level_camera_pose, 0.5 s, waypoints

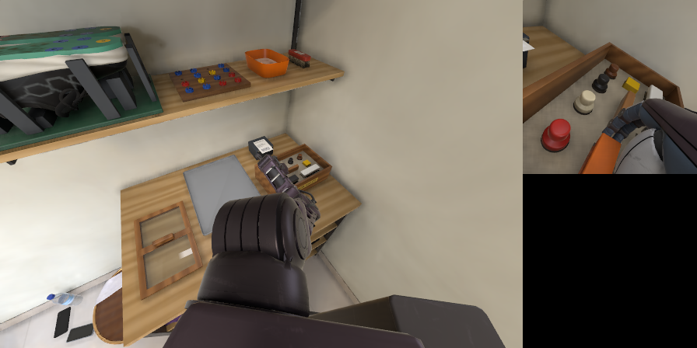R 81 668 581, -11 98 18, 85 0 52, 46, tips 13 9 105, 20 67 105, 5 67 105, -9 36 47, -18 35 42. Base. Head -83 49. Camera 754, 0 75 66, 100 0 0
R520667395489598518585500552046t500500500i500500500m500500500r500500500l500500500 B500500500 E500500

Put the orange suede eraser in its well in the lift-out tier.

R520669396495599509585500552031t500514498i499493499m500493498r500499500
